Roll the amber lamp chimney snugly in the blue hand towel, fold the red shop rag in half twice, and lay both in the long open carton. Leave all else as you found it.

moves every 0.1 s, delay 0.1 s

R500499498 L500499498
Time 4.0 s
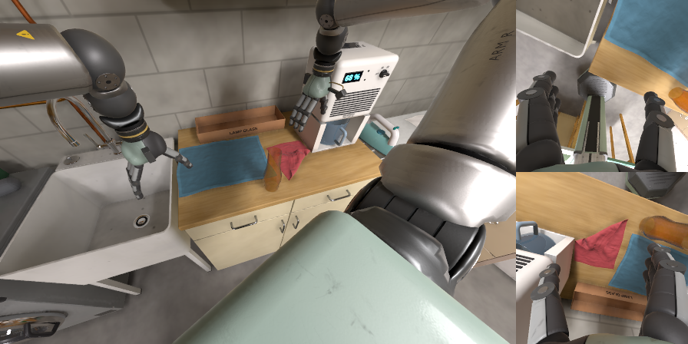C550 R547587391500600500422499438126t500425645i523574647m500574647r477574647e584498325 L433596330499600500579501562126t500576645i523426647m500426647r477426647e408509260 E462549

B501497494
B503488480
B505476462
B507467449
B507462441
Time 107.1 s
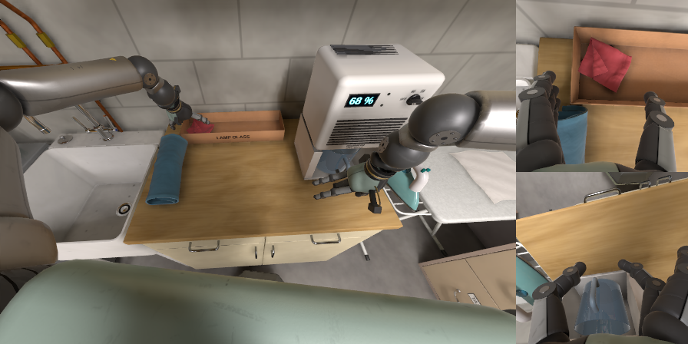C554 R570619318501599515400500506048t500466645i523602629m500532647r477603629e630523273 L427621410499586552600500502126t500576645i523425647m500426647r477425647e389539311 E506554

hold
hold
hold
L499499500500500503500
L496499501499500507500
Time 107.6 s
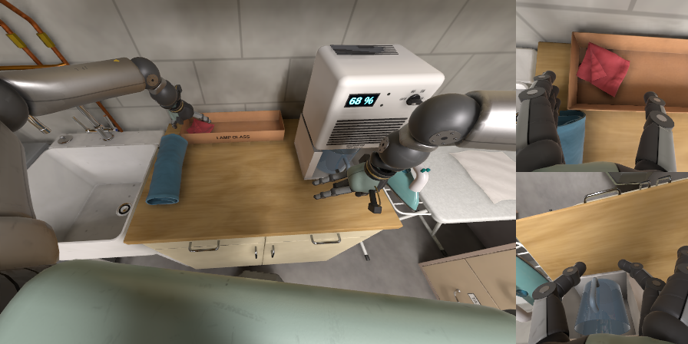C554 R570619318501599515400500506048t500466645i523602629m500532647r477603629e630523274 L427621411498585552600500502126t500576645i523425647m500426647r477425647e390539312 E506554

L493500503497499512500
L490500505495498517500
L487501506494498522500
L485501507494499524500
L486501506494499523500
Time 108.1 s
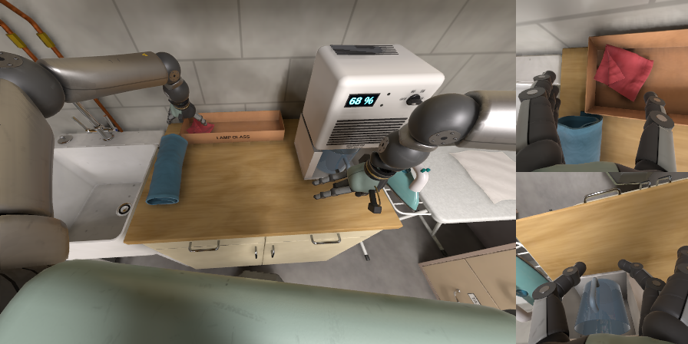C554 R570619318501599515400500506048t500466645i523602629m500532647r477603629e630523274 L421622414472584546595530503126t500576645i523425647m500426647r477425647e403537319 E506554

L488500505495498520500
L491499503497499515500
L494499501498499510500
L496499499
L499500498500500501500
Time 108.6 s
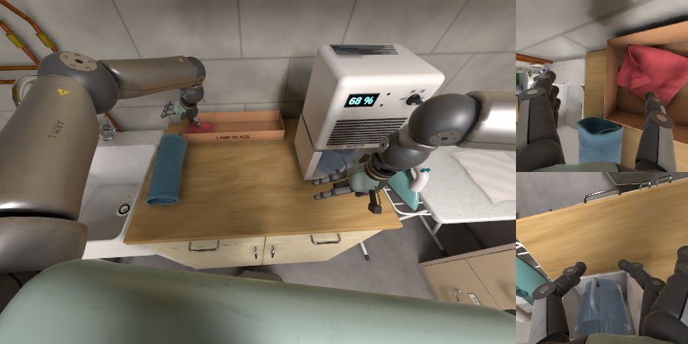C554 R570619318501599515400500506048t500466645i523602629m500532647r477603629e629523273 L415622417448576539583556502126t500576645i523425647m500426647r477425647e422540327 E506554

hold
hold
hold
hold
L498504499
L497510500
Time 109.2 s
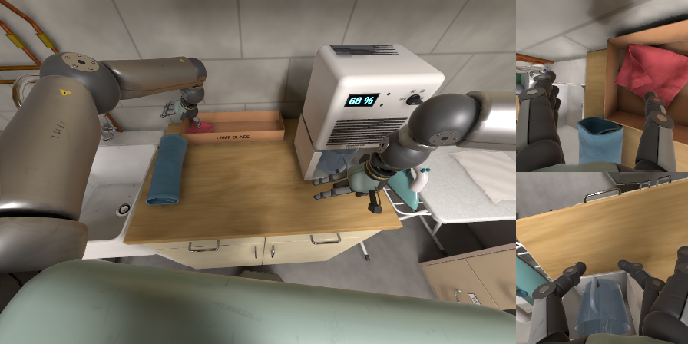C554 R570619318501599515400500506048t500466645i523602629m500532647r477603629e629523274 L415622417448576539583556502126t500576645i523425647m500426647r477425647e422540327 E506554

L496515500
L495518501
L493516501
L492510501
L490504501
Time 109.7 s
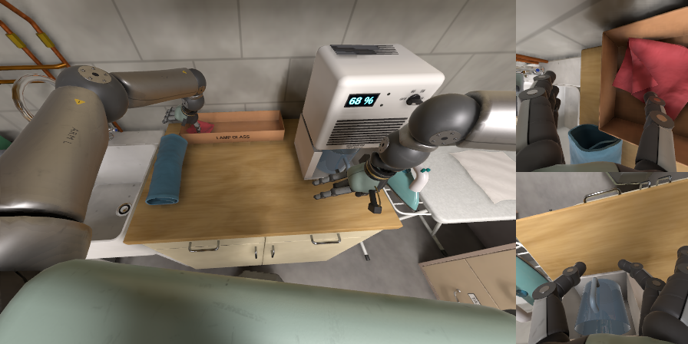C554 R570619318501599515400500506048t500466645i523602629m500532647r477603629e630523273 L413631418448576539583556502126t500576645i523425647m500426647r477425647e423545328 E506554

L488501501
L488499502
L488499502
L488499502
L488499501
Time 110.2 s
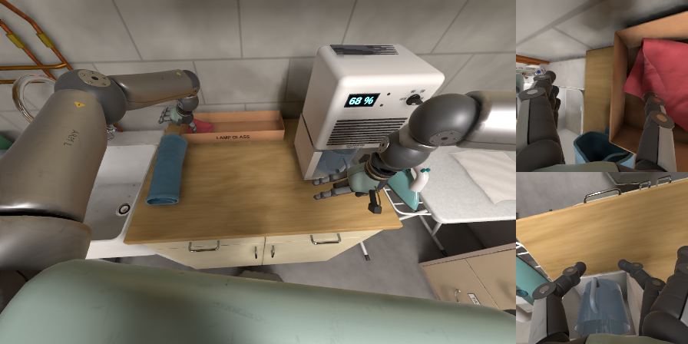C554 R570619318501599515400500506048t500466645i523602629m500532647r477603629e630523274 L407632420448576539583556502126t500576645i523425647m500426647r477425647e421547327 E506554

L489498502
L489498502
L491498501
L493499500
L496499499
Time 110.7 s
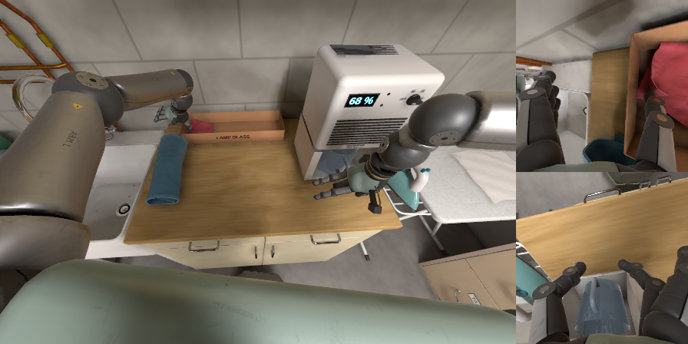C554 R570619318501599515400500506048t500466645i523602629m500532647r477603629e630523273 L401631421448576539583556502126t500576645i523425647m500426647r477425647e420547327 E506554

hold
hold
L499498500
L498498502
L497498504
L496497504
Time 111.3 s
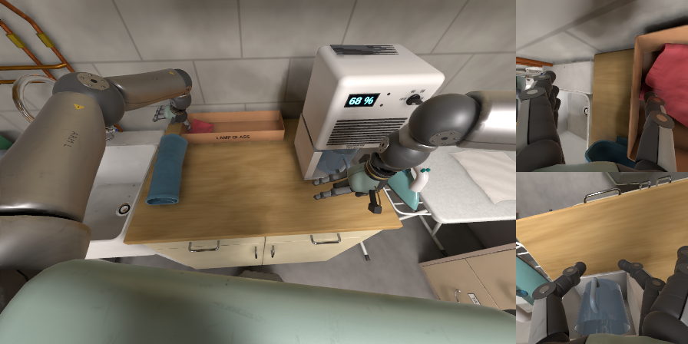C554 R570619318501599515400500506048t500466645i523602629m500532647r477603629e630523274 L400631422448576539583556502126t500576645i523425647m500426647r477425647e420548327 E506554

L497493503
L498489501
L499486499
L501486496
L504485493
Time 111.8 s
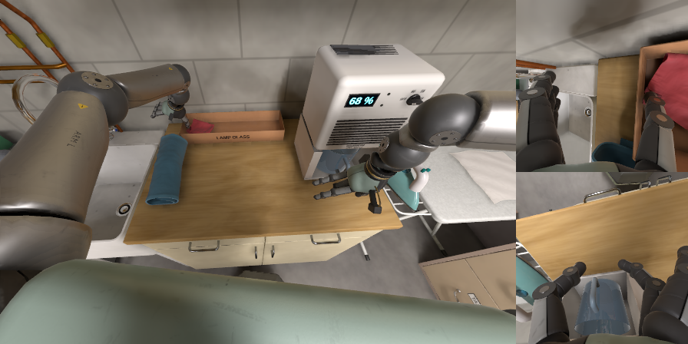C554 R570619318501599515400500506048t500466645i523602629m500532647r477603629e630523273 L399627424448576539583556502126t500576645i523425647m500426647r477425647e421547327 E506554

L507486490
L512490488
L516494488
L516496490
L512498492
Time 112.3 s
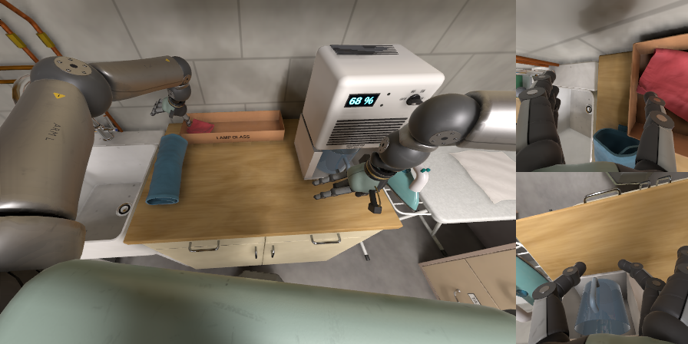C554 R570619318501599515400500506048t500466645i523602629m500532647r477603629e630523274 L405621419448576539583556502126t500576645i523425647m500426647r477425647e418540326 E506554

L506499495
hold
hold
hold
hold
L499496496500500498500
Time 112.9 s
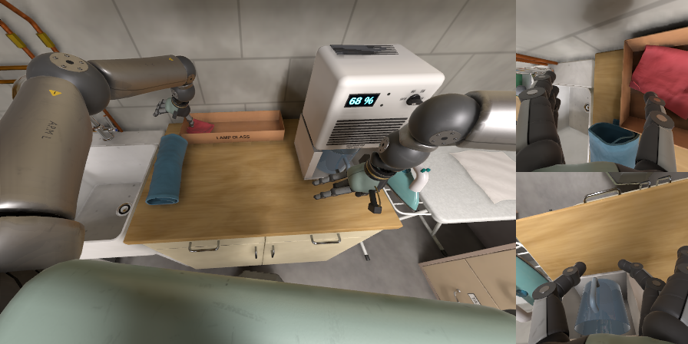C554 R570619318501599515400500506048t500466645i523602629m500532647r477603629e630523274 L407621418448576539583556502126t500576645i523425647m500426647r477425647e418540326 E506554

L499492492499500495500
L498487486499499491500
L497484479498498487500
L497486471496498484500
L498490465494498482500
